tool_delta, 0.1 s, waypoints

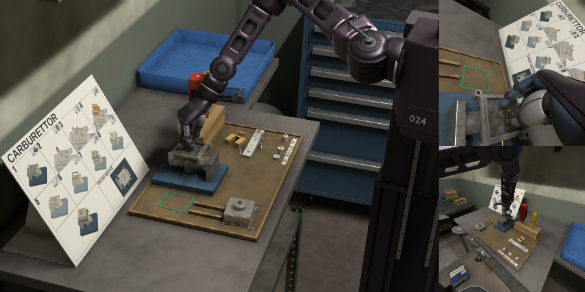R -56 977 1600, -1 100 0, -84 -1 -54, 0, tips 3 32 105, 23 47 105, 6 37 62, -8 33 56, -18 34 50. Base. Camera 2002, 1 53 85, 100 -1 0

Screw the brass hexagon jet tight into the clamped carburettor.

R500500500500500499501t507507499i495492498m500500499r500500499l500500500 B500500500
